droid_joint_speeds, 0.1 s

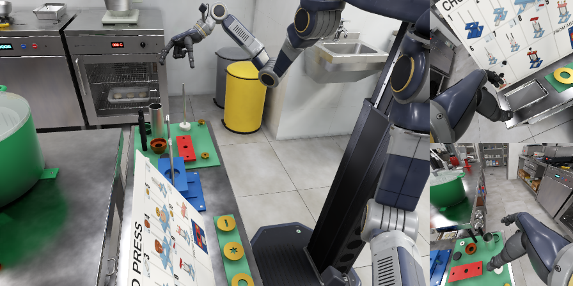R joints 79 42 -39 97 62 -85 21, 477 -418 282, 27 55 -79, 90 -44 0, 96, tips 15 -12 123, 24 105 124, 6 106 125, -10 40 66, -21 39 60. L joints 72 20 -21 84 42 -86 -45, 396 457 72, -1 -20 -98, -100 1 1, 69, tips 15 -5 125, 24 -89 125, 6 -89 125, -10 -40 66, -22 -39 60. Torso joints 615. Base. Camera 532 580 643, -17 -79 -59, -98 18 4

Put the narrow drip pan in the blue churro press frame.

[0.00, 0.00, 0.00, 0.01, 0.00, 0.00, 0.00, 0.00, 0.000, 0.000, 0.000, 0.000, 0.000, 0.000, 0.000, 0.000, 0.000, 0.000, 0.000, 0.000, 0.000, 0.000, 0.000, 0.01, 0.01, 0.02, -0.11, 0.01, 0.06, -0.09, 0.29, 0.000, 0.000, 0.000, 0.000, 0.000, 0.000, 0.000, 0.000, 0.000, 0.000, 0.000, 0.000, 0.000, 0.000, 0.000, 0.000, 0.000, 0.000, 0.00]
